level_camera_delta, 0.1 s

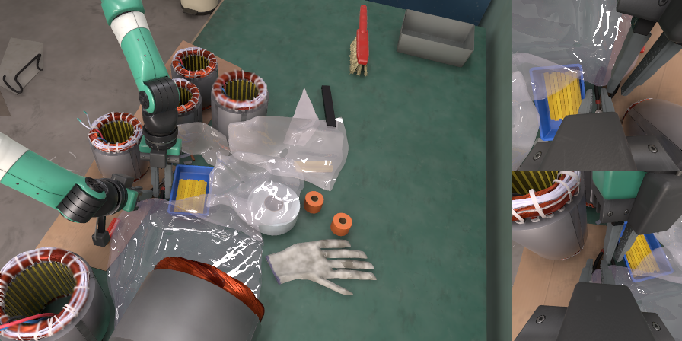R -200 803 560, 21 76 61, 95 0 -33, 14. L -161 815 573, -5 97 -24, -100 -4 3, 15. Base. Camera 832, 5 78 62, 100 -6 0

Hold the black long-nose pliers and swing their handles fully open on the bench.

R501508500500499500500 L500501500500500500485 B500500500
